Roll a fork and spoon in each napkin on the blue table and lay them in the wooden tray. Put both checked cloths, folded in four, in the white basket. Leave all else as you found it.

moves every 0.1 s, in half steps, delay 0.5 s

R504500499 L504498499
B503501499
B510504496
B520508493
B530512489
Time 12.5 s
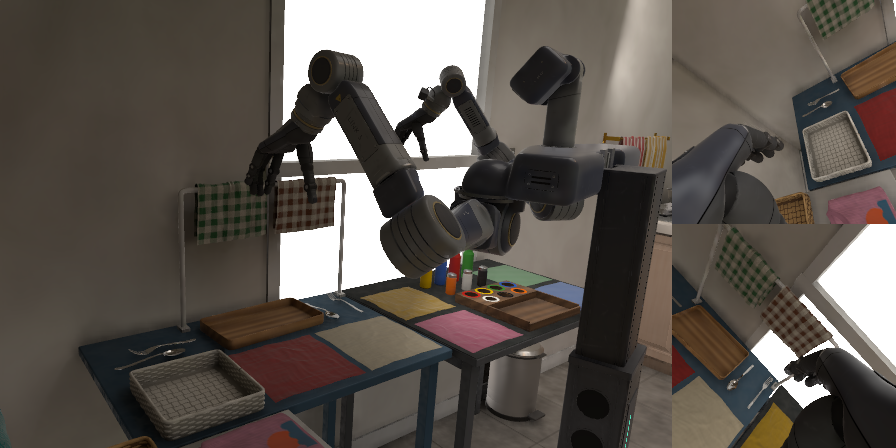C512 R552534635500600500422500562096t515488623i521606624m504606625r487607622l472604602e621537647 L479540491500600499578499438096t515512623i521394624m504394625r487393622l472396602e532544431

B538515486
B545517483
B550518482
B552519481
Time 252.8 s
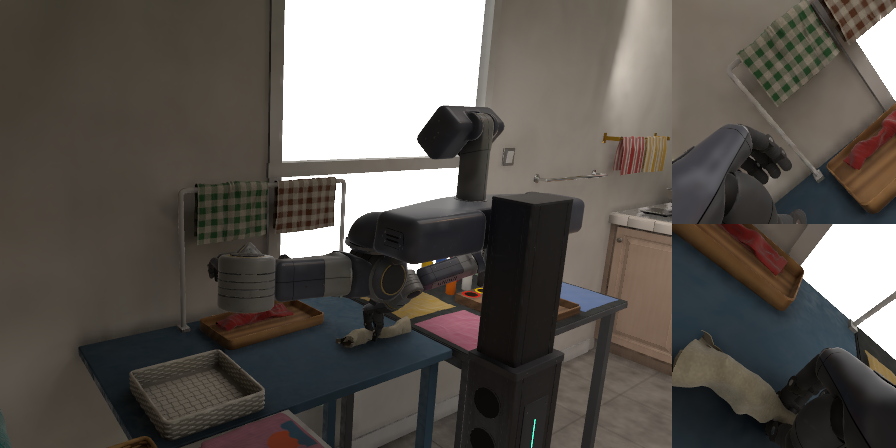C512 R534673638496600505440494580002t516532624i522550625m504548624r487548622l472549609e626605638 L437616578477587545539550423042t515482624i521425625m504424625r487424621l472423610e467572457

R501476499
R501478499t501522492m500495498
R501478501
R503482500i495489495
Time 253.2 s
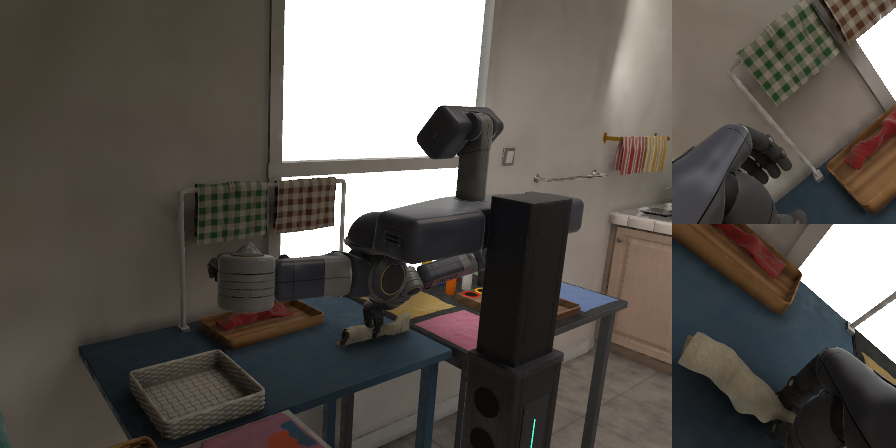C512 R534670638496600505440493580000t516533624i522549625m504548624r487547622l472549609e626603638 L437616578477587545539550423042t515482624i521425625m504424625r487424621l472423610e467572457

R501486499
R501488499
R501492499
Ri499487494
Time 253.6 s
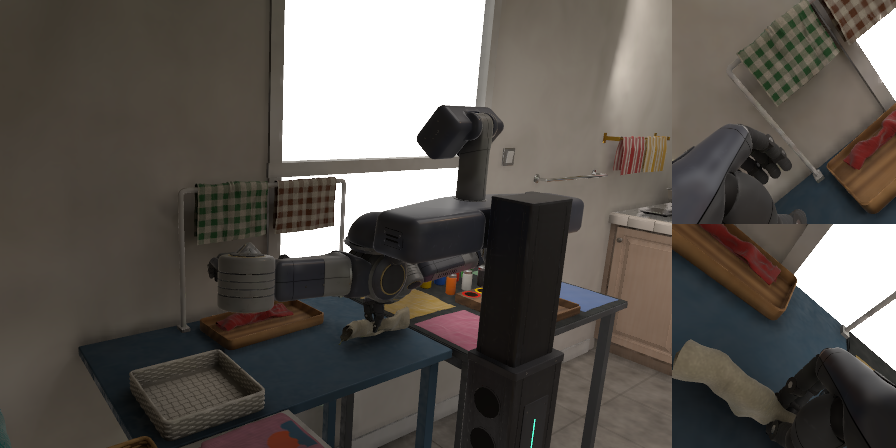C512 R534665638496600505440493580000t516533625i525548625m504547624r487548622l472549609e626600639 L437616578477587545539550423042t515482624i521425625m504424625r487424621l472423610e467572457

hold
hold
Ri497488495
hold
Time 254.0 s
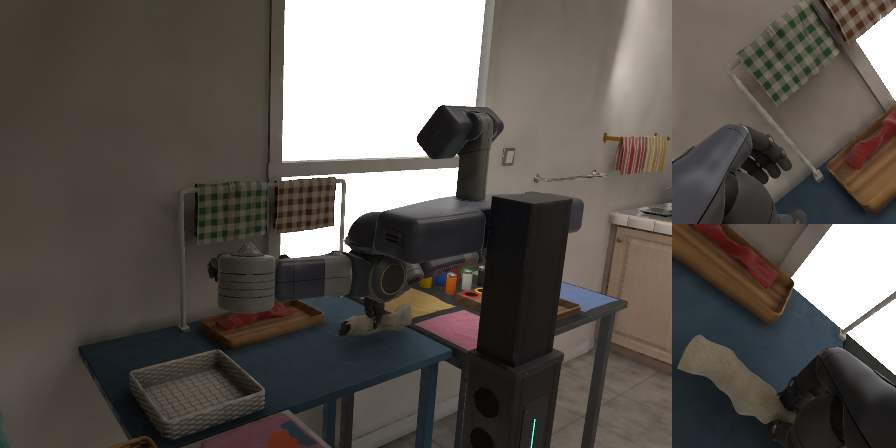C512 R534663638496600505440493580000t515534624i521549625m504547624r487547622l472549609e626599639 L437616578477587545539550423042t515482624i521425625m504424625r487424621l472423610e467572457

R504500501
hold
hold
hold
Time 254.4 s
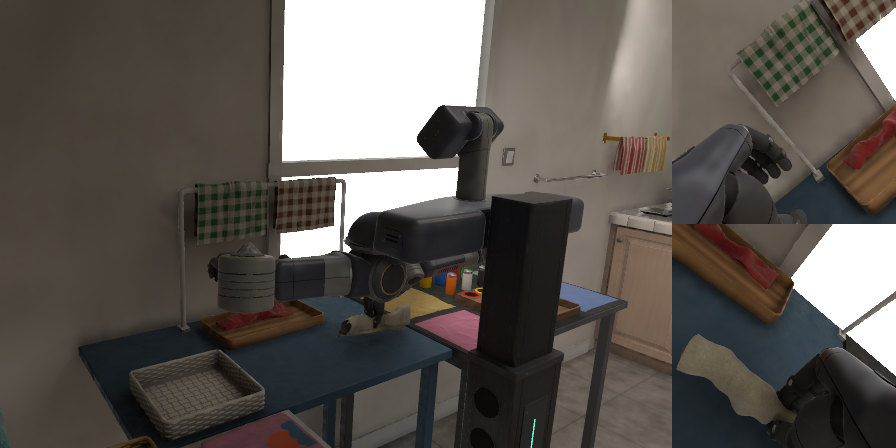C512 R534663638496600505440493580000t515534624i523548625m504548624r487547622l472549609e626599639 L437616578477587545539550423042t515482624i521425625m504424625r487424621l472423610e467572457

hold
R500498500
R496494499
R490488496501500501500
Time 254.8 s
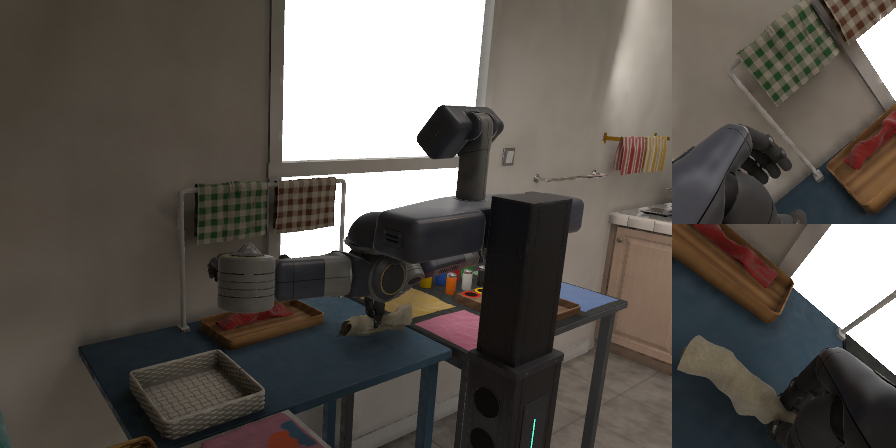C512 R534663638496600505440493580000t515533624i519549625m504547624r487547622l472549609e627599639 L437616578477587545539550423042t515482624i521425625m504424625r487424621l472423610e467572457

R487486496
R484484497501498501500
R479482497e476488508
R477480496501498501500
R474478496503498503500
R471478496
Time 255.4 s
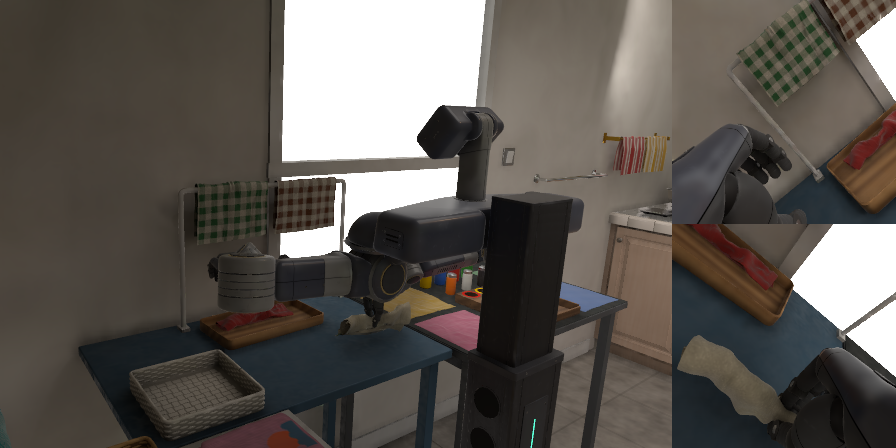C512 R533662638495600506440493580000t515533624i519549625m504547624r487547622l472549609e626599640 L437616578477587545539550423042t515482624i521425625m504424625r487424621l472423610e467572457

R469480496501498501500
R467480495503498503500
R466484496503498503500
R463486496503498503500e459492504
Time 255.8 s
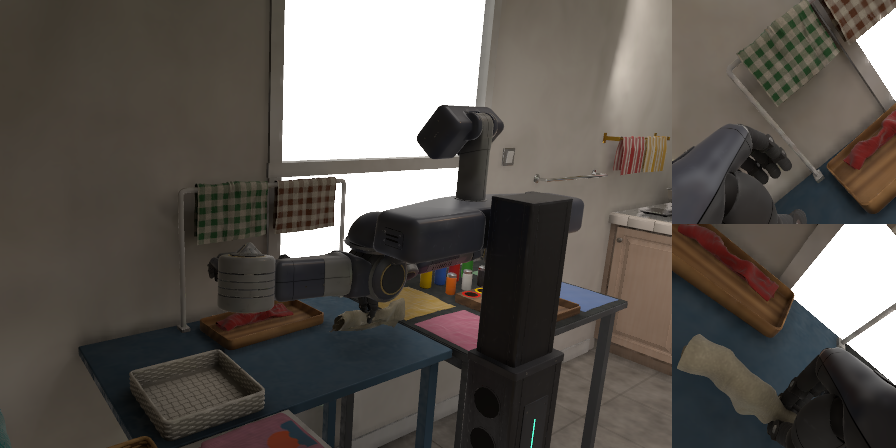C512 R528658637494600506439492579000t515533624i519549625m504547624r487547622l472549609e621597641 L437616578477587545539550423042t515482624i521425625m504424625r487424621l472423610e467572457

R459488495503498503500
R456490495503498503500
R455492497503498503500
R453492496503498503500
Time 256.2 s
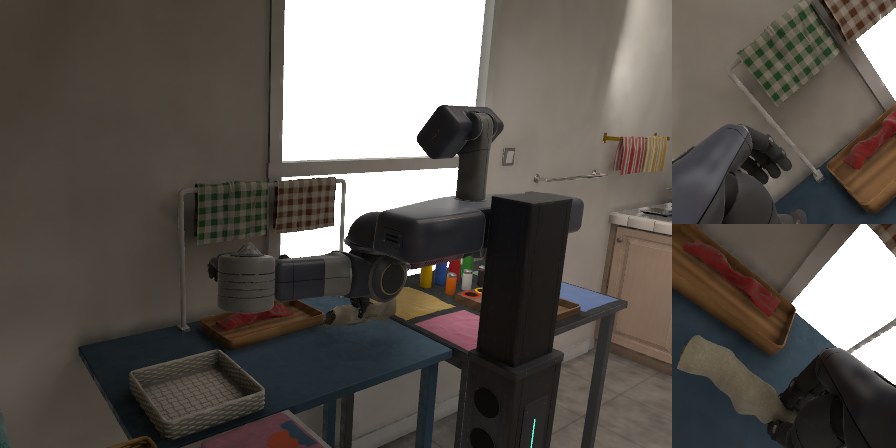C512 R521654637493599508438489578000t515533624i519549625m504547624r487547622l472549609e614597642 L436617578477587545539550423042t515482624i521425625m504424625r487424621l472423610e467572457

R449490494503498503500e450496496
R447490496503498503500e449492494
R446492497503498503500e449494492
R446492497503498503500
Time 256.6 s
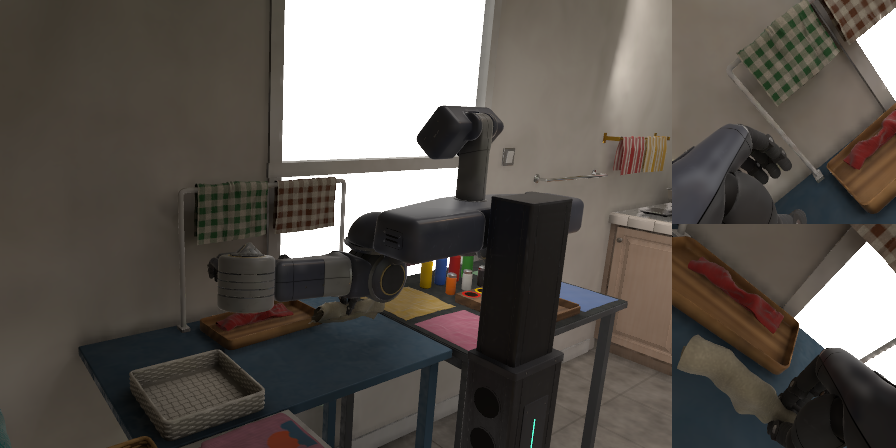C512 R512652636491599510437487577000t515533624i519549625m504547624r487547622l472549609e605596643 L436617578477587545539550423042t515482624i521425625m504424625r487424621l472423610e467572457

R446492497504498504500
R446494497
R446494497503498503500
R448494499502498504500e455496484
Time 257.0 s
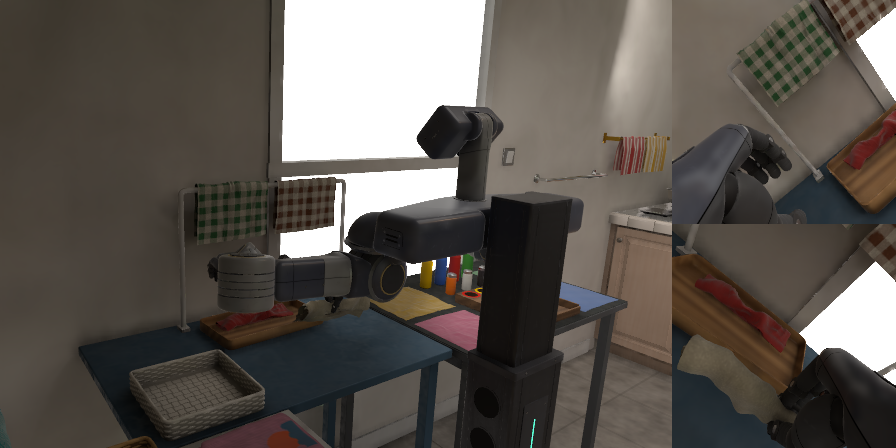C512 R500650635490599512436484575000t515533624i519549625m504547624r487547622l472549609e594595642 L436616578477587545539550423042t515482624i521425625m504424625r487424621l472423610e467572457

R449496503503498505500e458494484
R449496503504498504500
R452500503503498503500
R452504505503498503500
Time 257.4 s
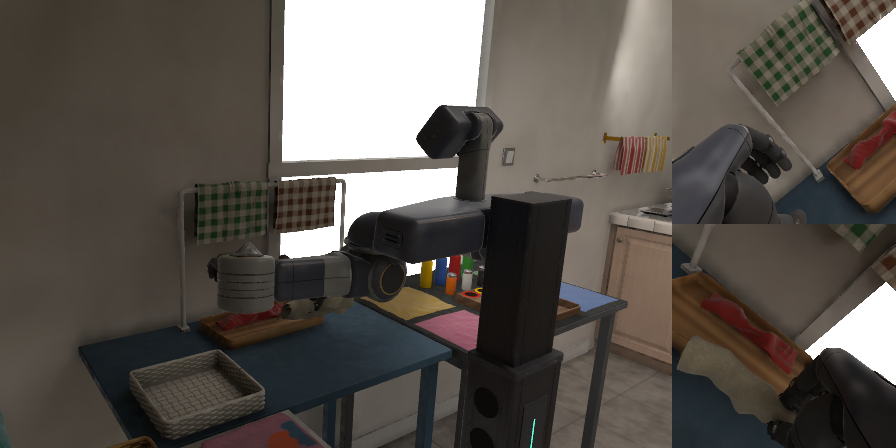C512 R486649635488598514436481574000t515533624i519549625m504547624r487547622l472549609e581596638 L436617578477587545539550423042t515482624i521425625m504424625r487424621l472423610e467572457

R451510507504498504500
R452518508504498504500
R458524508503498505500
R465526509503500505500
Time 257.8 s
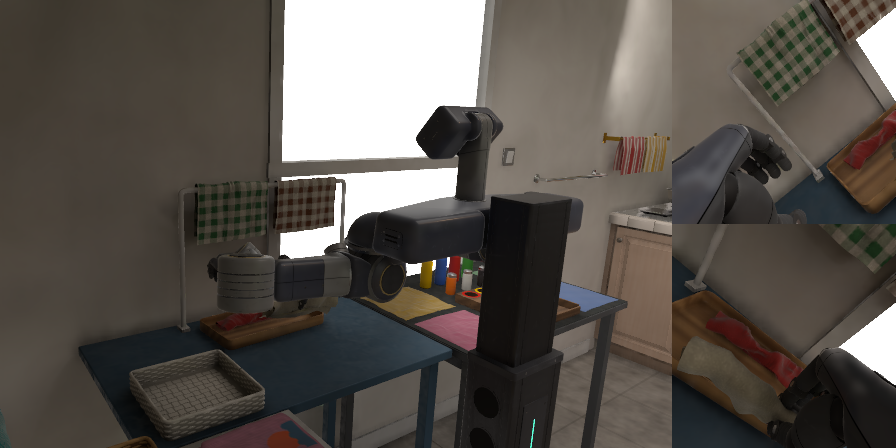C512 R475649636486598516435478573000t515533624i519549625m504547624r487547622l472549609e574595635 L436617578477587545539550423042t515482624i521425625m504424625r487424621l472423610e467572457

R474528511e473510476
R481530510503500503500e479510479
R486534509e485516481
R491536510503500503500e486518482
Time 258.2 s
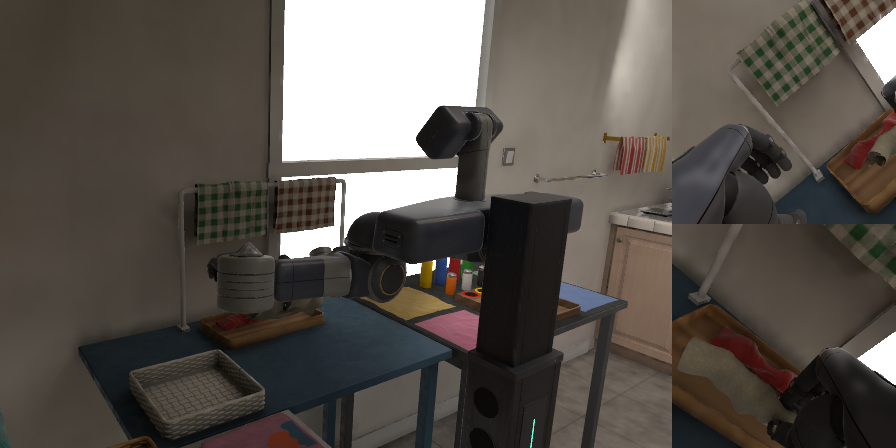C512 R462652638483597519434475571000t515533624i519549625m504547624r487547622l472549609e564598628 L436617578477587545539550423042t515482624i521425625m504424625r487424621l472423610e467572457

R491528516503500503500
R487520518503500503500
R486514522502500504500
R487510521
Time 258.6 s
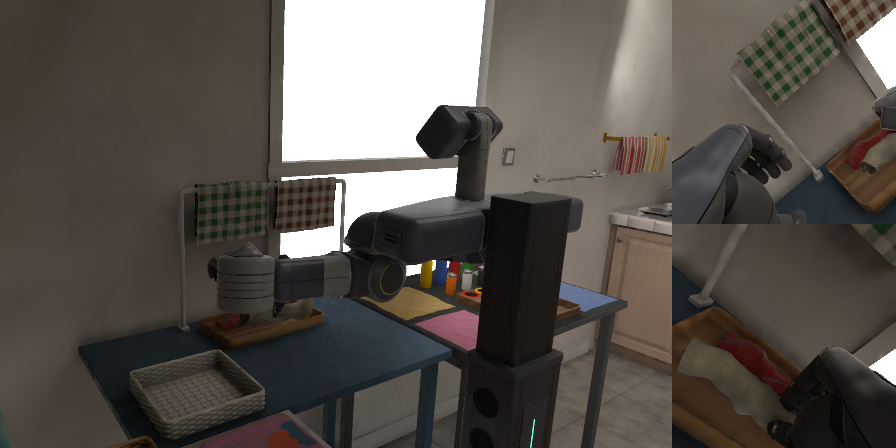C512 R456659640481596520435472570000t515533624i519549625m504547624r487547622l472549609e560601624 L436617578477587545539550423042t515482624i521425625m504424625r487424621l472423610e467572457

R490512518501500501500
R492514512
R496512510
R499510507
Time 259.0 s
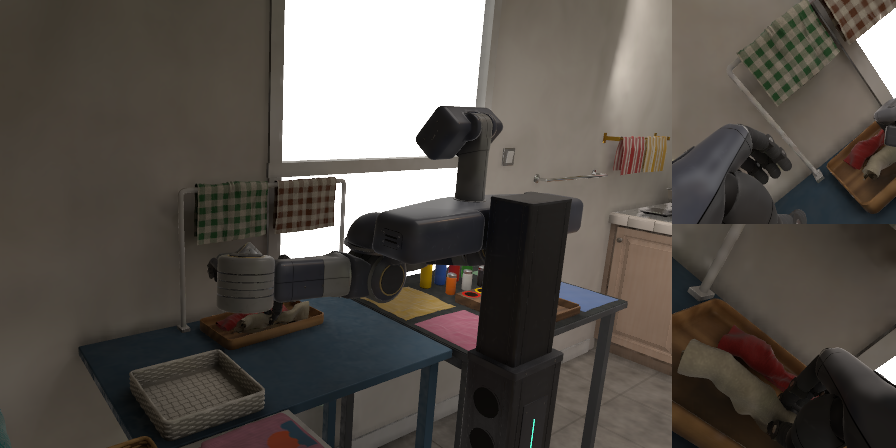C512 R453665643480596522435470570000t515533624i519549625m504547624r487547622l472549609e557603621 L436617578477587545539550423042t515482624i521425625m504424625r487424621l472423610e467572457

R500504503
hold
hold
hold
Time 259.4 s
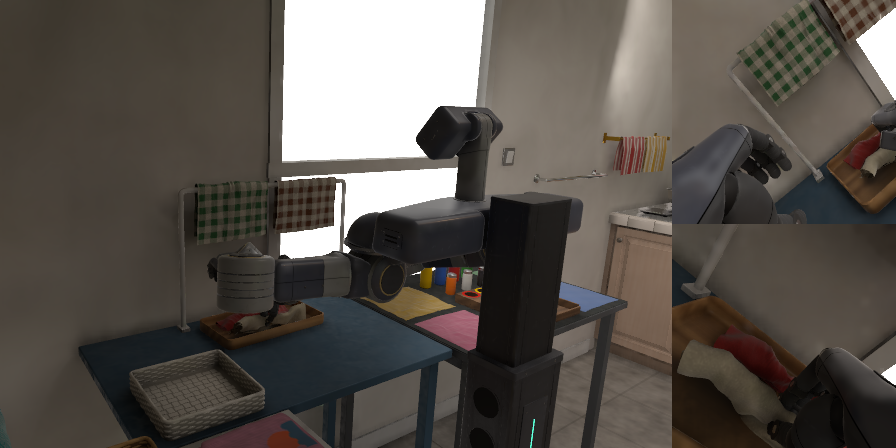C512 R450668647479595523435469570000t515533624i519549625m504547624r487547622l472549609e554605617 L436617578477587545539550423042t515482624i521425625m504424625r487424621l472423610e467572457

hold
hold
hold
hold
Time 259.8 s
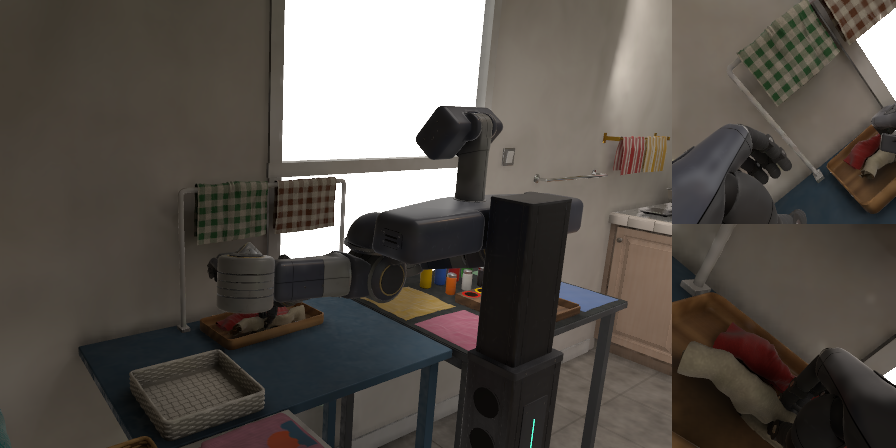C512 R449670648479595523435469570000t515533624i519549625m504547624r487547622l472549609e553605615 L436617578477587545539550423042t515482624i521425625m504424625r487424621l472423610e467572457

hold
R503498500499500499500
R504500501496500496500t502520494i501490496m501497499r501499499l500501500
R503500500493500493500t501513497i501498499m500503500r500504499l499505500
R503500500493500493500t500499500i501512501m500513501r500512500l499515501
R501498499493500493500t500504500i500511502m500509501r500508500l500507500
R503496500494500495500t500494500i500516499m500515500r501511500l501512500
R504496498496500496500t500498500i500505499m500504500r500504500l501503499
R505498497497500497500t500490499i500509499m500510500r500509500l499511500
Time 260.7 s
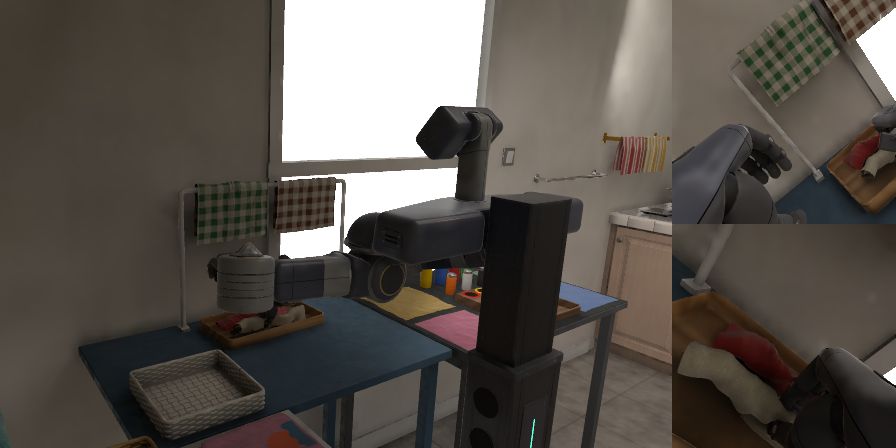C512 R450670648480596521435471570000t515533624i520549625m504547624r487547622l472549609e553605615 L436617578477587545539550423042t515482624i521425625m504424625r487424621l472423610e467572457

R505498497497500497500t500496499i500501500m500502500r500504500l500504500
R505492497t500490500i500509500m500510500r500510500l500511500
R507484495t500498500i500503500m500503500r500505500l501504500
R507476495501500501500t500494500i500508500m500508500r500509500l501508500
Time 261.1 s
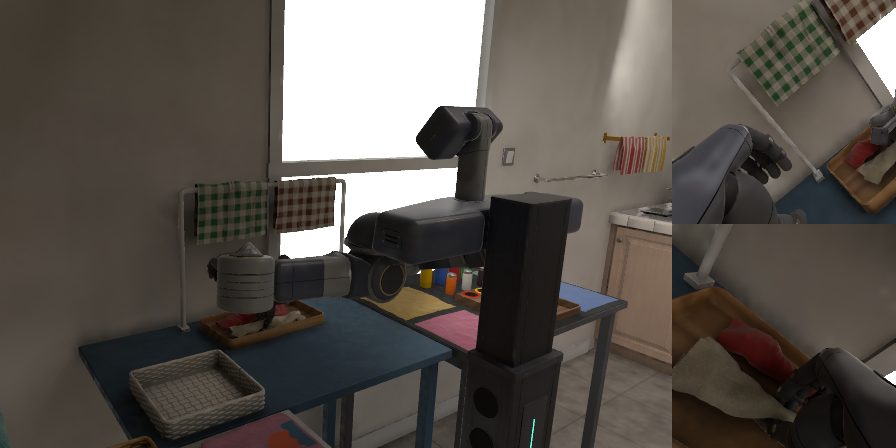C512 R450670648485598516434479572015t515532625i521562626m504561625r488560622l472562609e551605613 L436617578477587545539550423042t515482624i521425625m504424625r487424621l472423610e467572457

R508466494t500498500i500503500m500503500r500504500l500503500
R509458492501500501500t500496500i500504500m500504500r500504500l500504500e513478522
R511456491503500503500t500497500i500503500m500502500r500502500l500502500e514476523
R512454489i500502500m500502500r500502500
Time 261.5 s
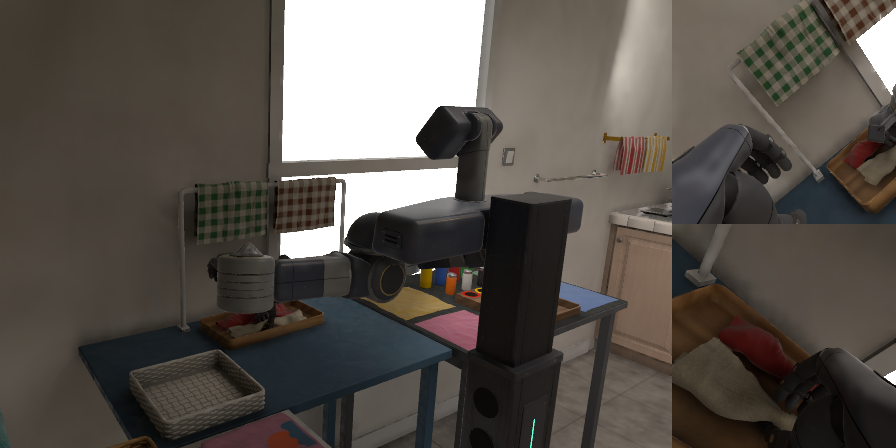C512 R450670648487598514433481572026t515526624i521566625m504567625r488566622l472569609e551604613 L436617578477587545539550423042t515482624i521425625m504424625r487424621l472423610e467572457

R515452489503500503500
R522448487504498504500
R530444484505498507500
R544436481506498508500e543476542
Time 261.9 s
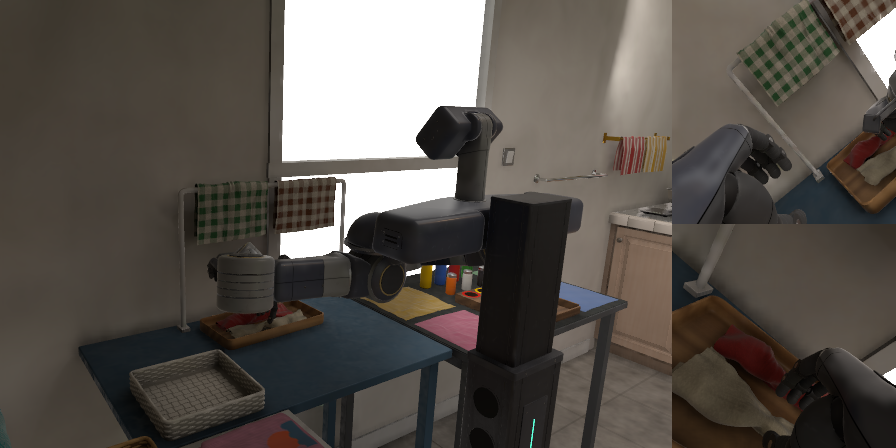C512 R451663647486598515434480572037t515521624i521573625m504573625r487574622l472576609e553601618 L436617578477587545539550423042t515482624i521425625m504424625r487424621l472423610e467572457

R558430477509498508500e553470545
R568426475512496511500e562472545 L504498498
R574422475513496512500e563472540
R576424475512496511500e563474535
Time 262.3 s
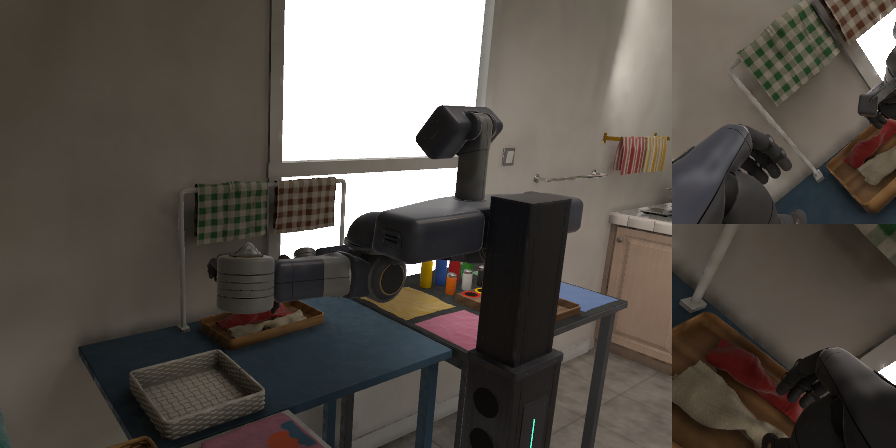C512 R454653644484597518434476571041t515519624i521575626m504575625r487576622l472577609e558597624 L436617578477587545539550423042t515482624i521425625m504424625r487424621l472423610e467572457

R574430475512496511500e558476528
R565436478509496511500e557478524
R557448481508496509500e545482516
R543462488507496507500
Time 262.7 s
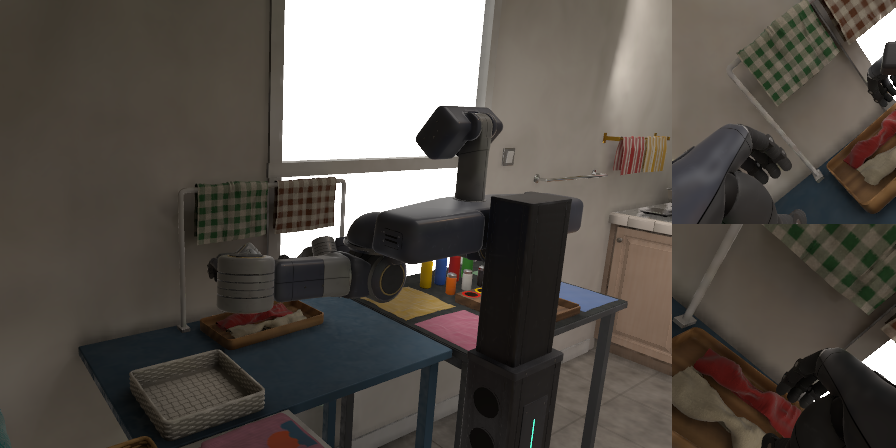C512 R465638640476594524434466568041t515519624i521575626m504575625r487576622l472577609e570591633 L436617578477587545539550423042t515482624i521425625m504424625r487424621l472423610e467572457

R528476493504498504500
R514488496
hold
R503498500
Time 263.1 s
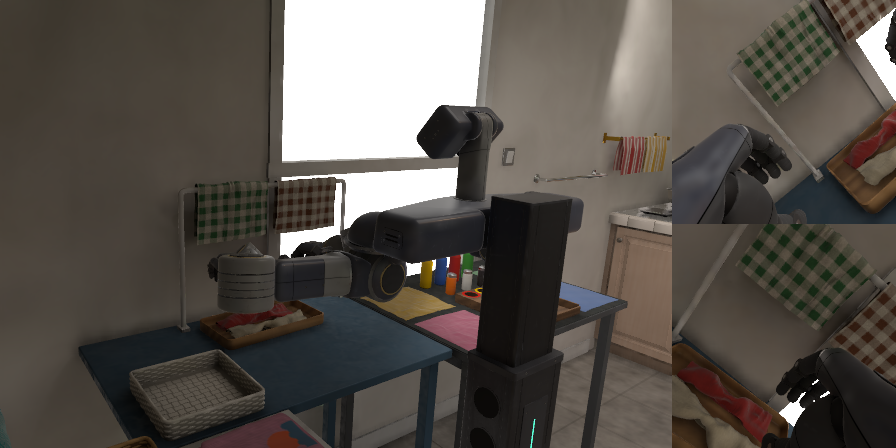C512 R480622635467589531436455562041t515519624i521575626m504575625r487576622l472577609e584586640 L437617578477587545539550423042t515482624i521425625m504424625r487424621l472423610e467572457

hold
L503496500
R503490500e499488499 L503488500e497486503
R503472500e499472499 L503472500e497472503
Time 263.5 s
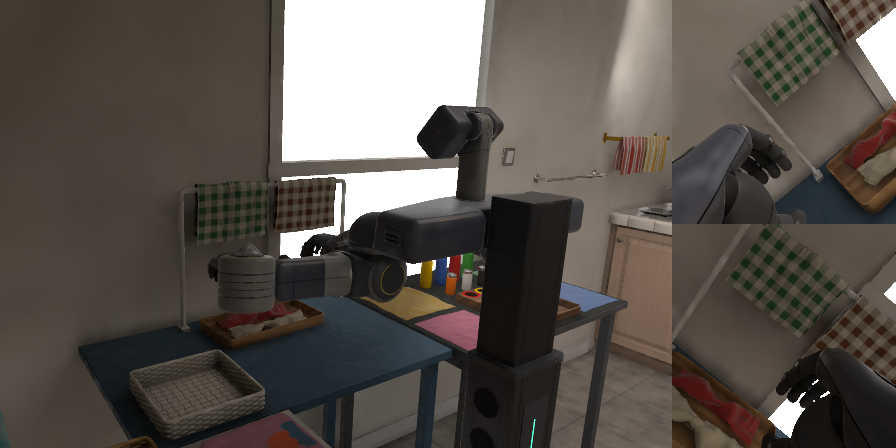C512 R486617633463587534437450559041t515519624i521575626m504575625r487576622l472577609e589584642 L436617578477587545539550423042t515482624i521425625m504424625r487424621l472423610e467572457

R503458497e499458499 L504458498e497460503
R504450498e499452499 L504450498e497450503
R504446498e500452500 L503446500e499446504
R503450500e500458500 L503450500e499450504
R503462500e499464499 L503460500e497464503
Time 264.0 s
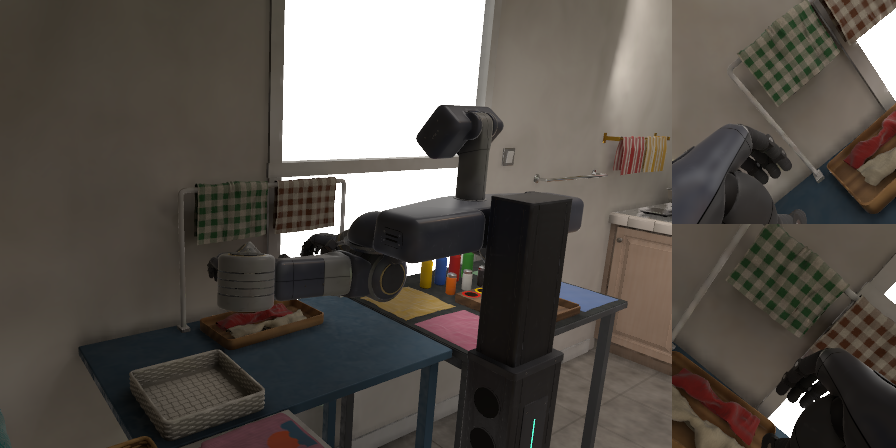C512 R486616633463587534437450559041t515519624i521575626m504575625r487576622l472577609e589583642 L436616578477587545539550423042t515482624i521425625m504424625r487424621l472423610e467571457

R503478500e499472499 L503476500e496484502
hold
hold
hold
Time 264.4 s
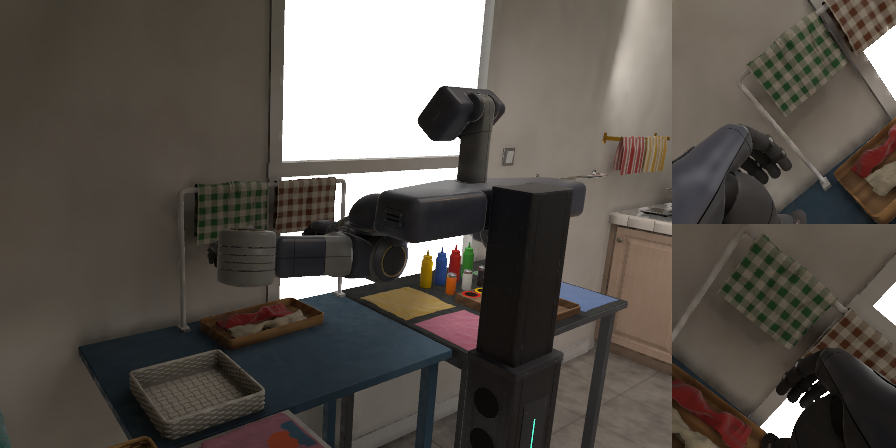C512 R486605633463587534437450559041t515519624i521575626m504575625r487576622l472577609e589573642 L436605578477587545539550423042t515482624i521425625m504424625r487424621l472423610e467560457

hold
hold
B504500503
B514500513
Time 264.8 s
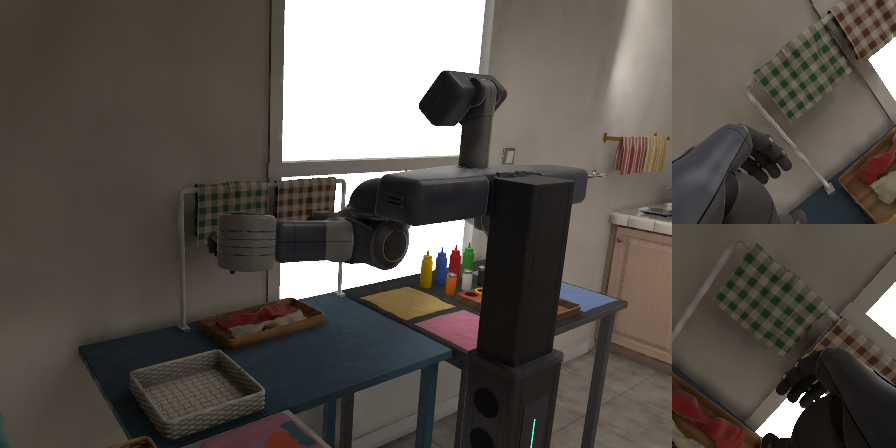C512 R486600633463587534437450559041t515519624i521575626m504575625r487576622l472577609e589567642 L436600578477587545539550423042t515482624i521425625m504424625r487424621l472423610e467555457

B526500527
B536500536
B540500539
B538500536
